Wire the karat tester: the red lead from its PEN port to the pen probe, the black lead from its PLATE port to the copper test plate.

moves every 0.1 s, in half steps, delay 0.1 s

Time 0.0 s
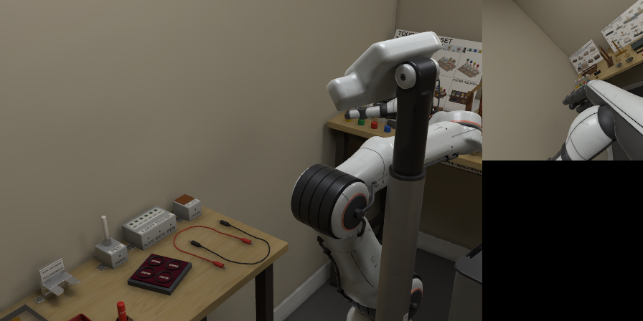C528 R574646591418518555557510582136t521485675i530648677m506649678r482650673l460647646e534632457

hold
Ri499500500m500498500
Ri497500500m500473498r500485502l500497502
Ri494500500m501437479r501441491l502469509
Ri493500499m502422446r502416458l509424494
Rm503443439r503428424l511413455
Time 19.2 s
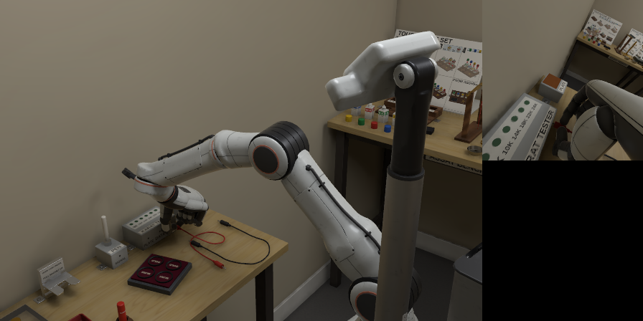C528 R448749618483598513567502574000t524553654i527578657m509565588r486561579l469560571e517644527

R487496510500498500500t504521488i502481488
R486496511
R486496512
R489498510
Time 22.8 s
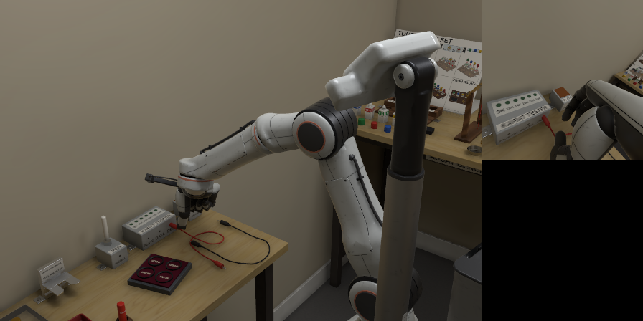C528 R456736610477597511503489599012t524543654i525590656m509562605r486557594l469555585e543624513

R519502479506446501500
R514502484504460499500
R509500490502474502500
R507502491500478502500
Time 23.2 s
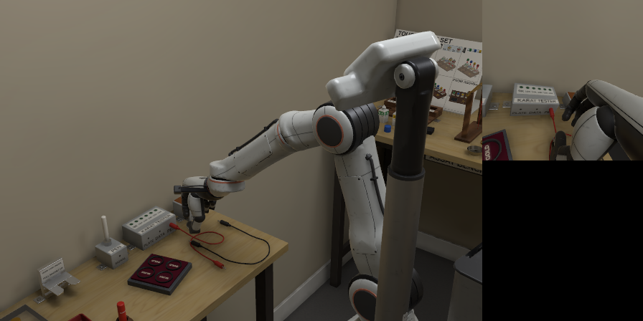C528 R459737606474596507468485594012t524543654i525590656m509562605r486557594l469555585e549622511

R509502490500480500500
R507500495502486500500
R504498497500492500500
R502500500500496500500
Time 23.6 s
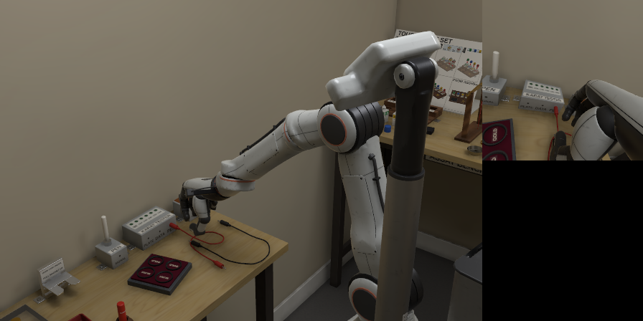C528 R460737605474596506457483589012t524543654i525590656m509562605r486557594l469555585e551622511

hold
hold
hold
R504500497502490500500
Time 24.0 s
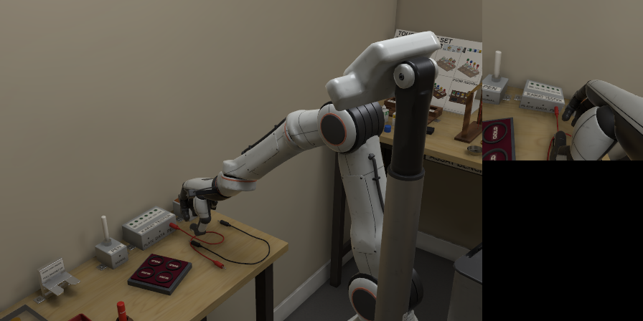C528 R460737605474596505456483588012t524543654i525590656m509562605r486557594l469555585e550622511

R507500493502480500500
R510502488500476500500
R510502486498476498500
R508502487500476498500
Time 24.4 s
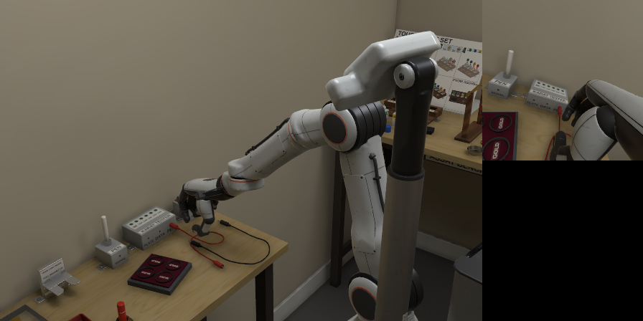C528 R461738603474596502442482579012t524543654i525590656m509562605r486557594l469555585e552622512

R510502486500468498500
R515504481500454498500
R519504479500446498500
R519504479499444496500
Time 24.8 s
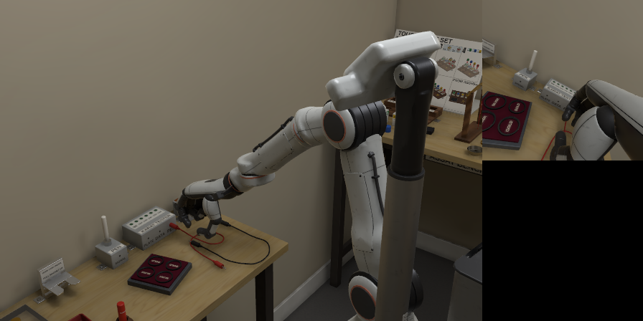C528 R464739598476597496420483557012t524543654i525590656m509562605r486557594l469555585e553623516

R519504479499444494500
R518504477497444494500
R518504477495444495500
R521504478495442495500
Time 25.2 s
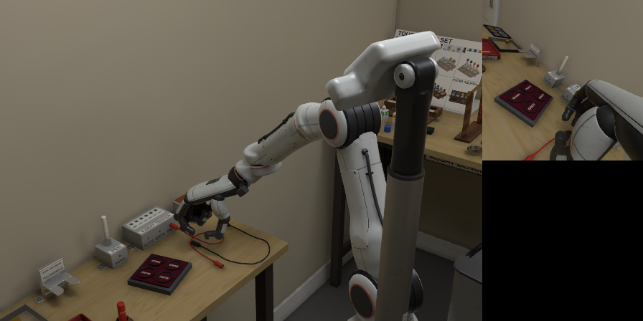C528 R468740593485598487403488519012t524543654i525590656m509562605r486557594l469555585e551626524

R521502478495442495500
R519502479495442493500
R519502479494442491500
R516502477494444491500
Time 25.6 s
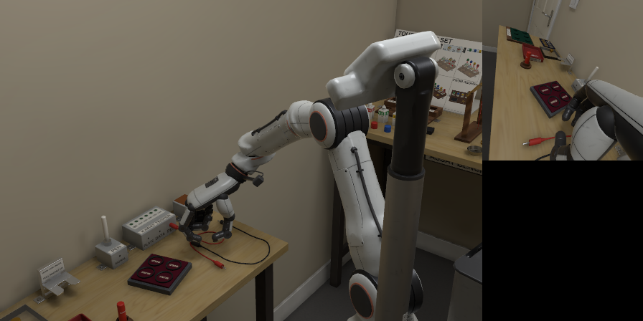C528 R473741588498598482403493476012t524543654i525590656m509562605r486557594l469555585e547631533

R516502477494444491500
R516502477494442491500
R515510481494448491500
R514524484494456491500
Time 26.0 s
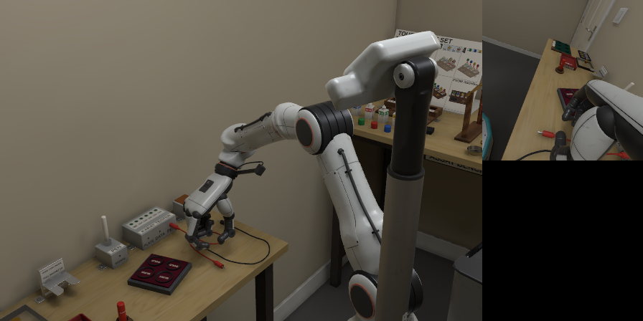C528 R477742584512597481421499439012t524543654i525590656m509562605r486557594l469555585e540638539

R508538489495468493500
R503542493
R502532498498496500500
R502514500
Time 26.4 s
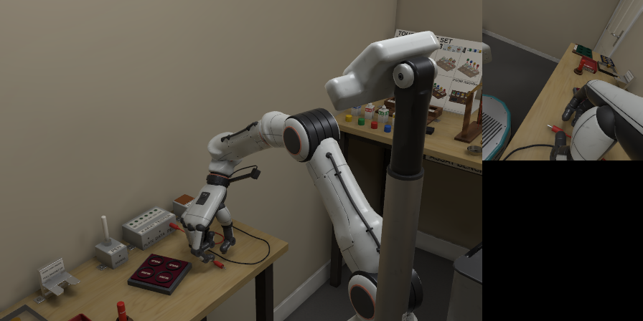C528 R479750582518597481430499428012t524543654i525590656m509562605r486557594l469555585e535644544

hold
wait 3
R500500498
R500504498502502500500
R500508498
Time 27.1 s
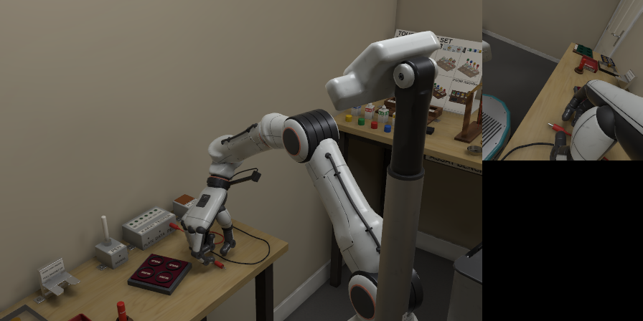C528 R478751582518597481430499428012t524543654i525590656m509562605r486557594l469555585e535644544

R500508498502504498500
R502510498
R502510498
R502510498
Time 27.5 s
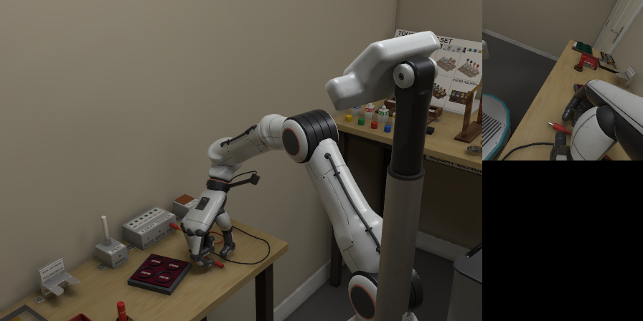C528 R478754582519596482429501430012t524543654i525590656m509562605r486557594l469555585e535644544

R502510498
R502510500
R502508500
R502508500
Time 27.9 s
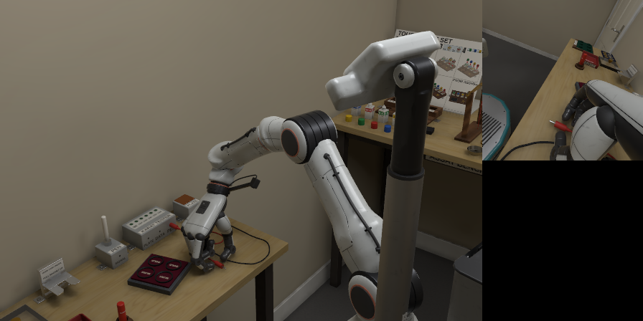C528 R478756582519597482429501430012t524543654i525590656m509562605r486557594l469555585e534645545

R502498500
Rt500501500
R502498498t500503499i500497499m500500498r500500498l501501498
Rt500505498i500495498m500499495r500500496l501501496
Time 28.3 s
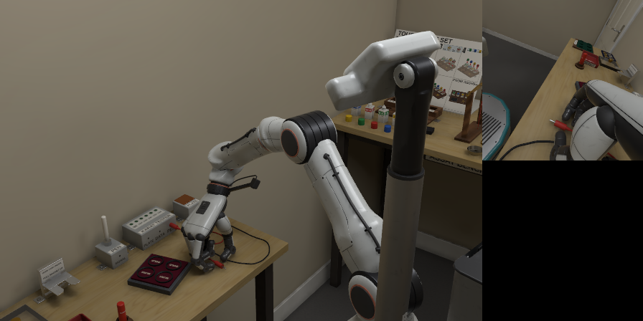C528 R478756582519597482429501430011t525544654i525590656m509562605r486557594l469555585e534645545

Rr500500496
Rt500504499i500496499m500500495r500500496l501501496
Rt500498502i500501502m500500505r500500503l500499503
Rt500501502i500498502
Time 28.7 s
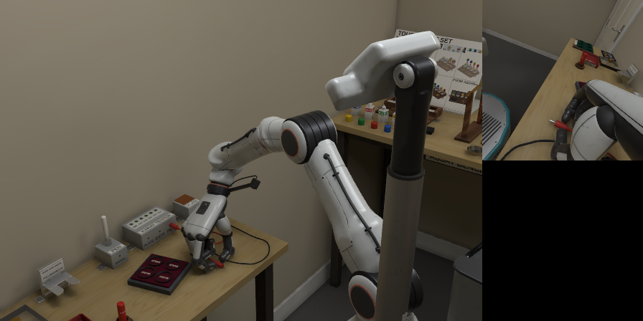C528 R478756582519597482429501430003t525549652i525585654m509562599r486557589l470557580e534645545

Rt500502502i500497502
Rt500504501
Rt500504500i501495500
Rt500504500i501495500
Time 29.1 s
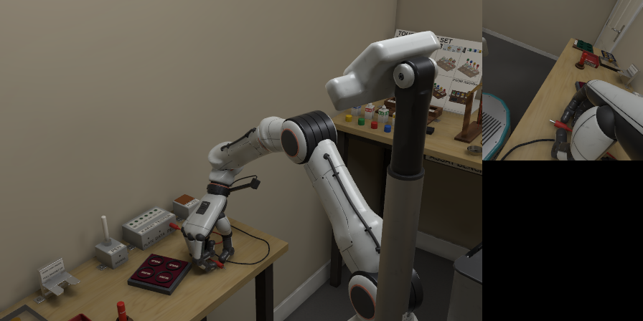C528 R478756582519597482429501430000t525551655i525583657m509561606r486557594l470555584e534645545

Ri500498500
R502502498t500505497i501494497m500501498r500500499l501500499
R502502498t501514493i502486492m500500496r500500496l501501497
Rt502521488i504479487m500499495l501501496
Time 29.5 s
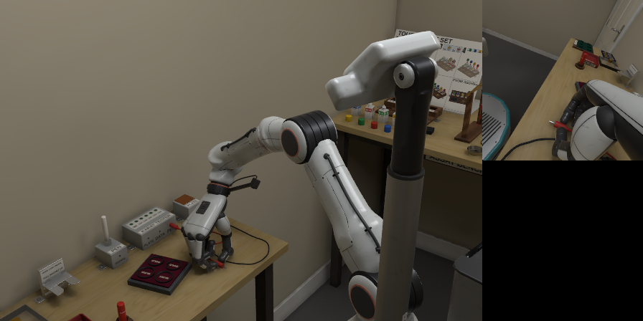C528 R478756582519597482429501430000t525552654i526580657m509562605r486557593l470555584e534645545

Rm500500495r500500496l501501496
Rm500500495r500500496l501501496
Ri503481489m500500495r500500496
R502500500m500500496r500501496l500501497
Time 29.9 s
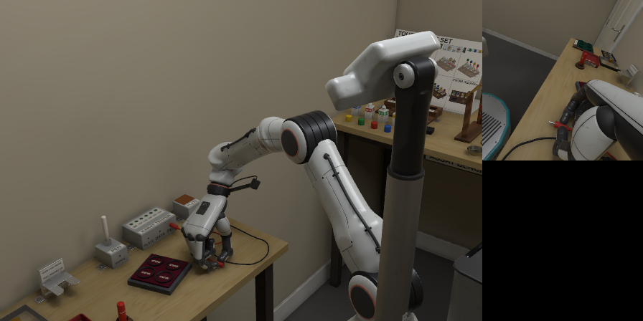C528 R478756582519597482429501430000t524553654i527579656m509562598r486557588l470557579e534645545

Rm500500496r500501496l500501497
R502502500m500500496r500501496l500501497
Rm500500496r499501496l500501497
hold
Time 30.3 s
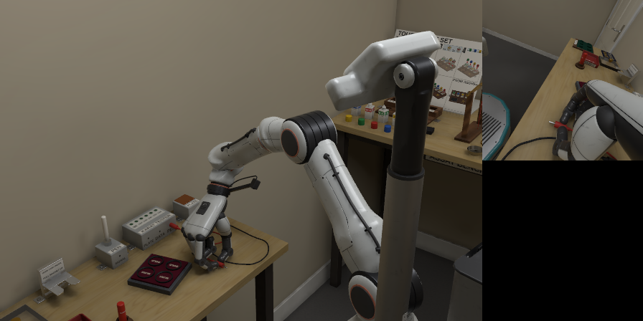C528 R478756582519597482429501430000t524553654i527579656m509561593r486558583l470558575e534645545

Rm500502498r499502498l500501498
hold
hold
R500482498m500501499r500502499
R498462498500504502500
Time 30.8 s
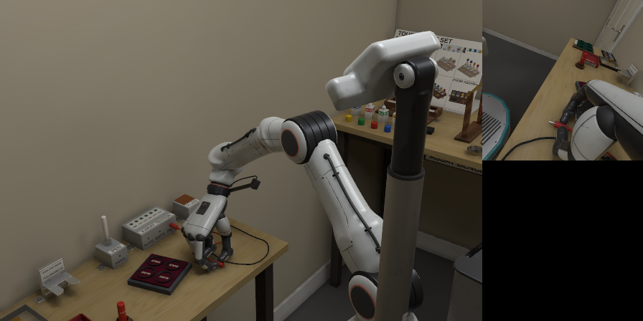C528 R478756582519597482429501430000t524553654i527579656m509563590r486559580l469559573e535644544

R492446501503518506500
R488442504503532508500
R483446505504544510500
R479456508504550512500
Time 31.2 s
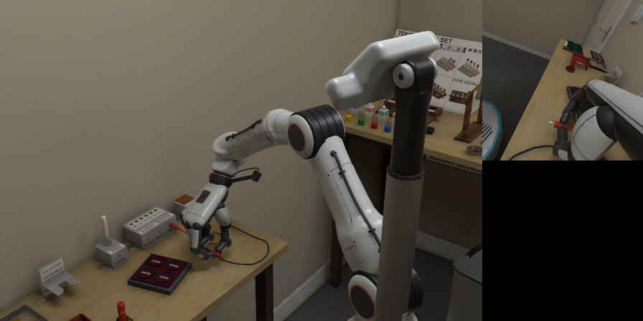C528 R476745583512598481418499443000t524553654i527579656m509564589r486561580l469559572e541636538

R475460508504552513500
R473462507504552513500
R472466505504554512500
R472470505504554512500
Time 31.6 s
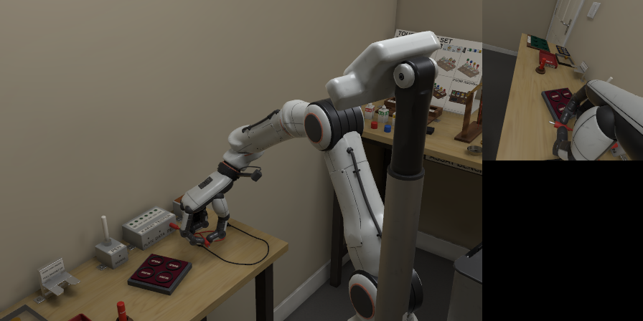C528 R469737585496598482403492479000t524553654i527579656m509564589r486561580l469559572e548628527

R468476503504554512500
R468478501504554510500
R467482499504552510500
R465486500502554510500
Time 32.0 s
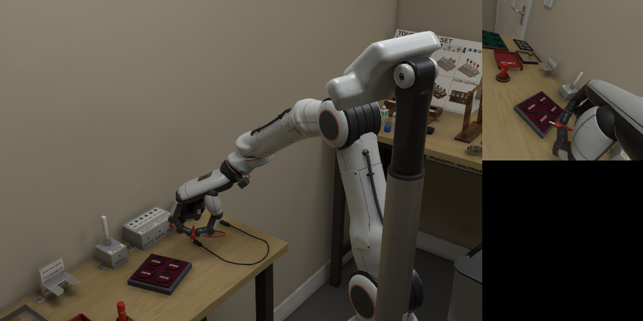C528 R461732586482598487403485519000t524553654i527579656m509564589r486561580l469559572e553622516

R465490498501556508500
R465490496501554508500
R467492495499554508500
R464494494499554508500
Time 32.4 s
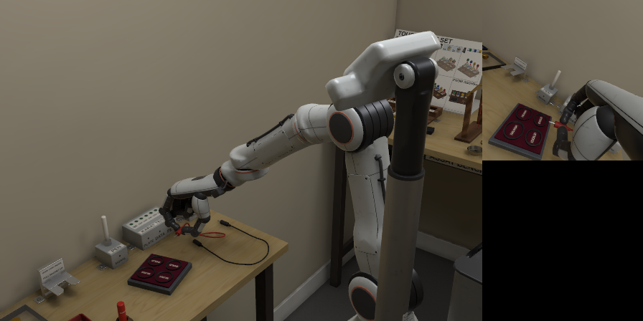C528 R453730586472596495420480557000t524553654i527579656m509564589r486561580l469559572e555620507

R464496494499554506500
R466498489496554503500
R468498489494554503500
R466496491497554505500
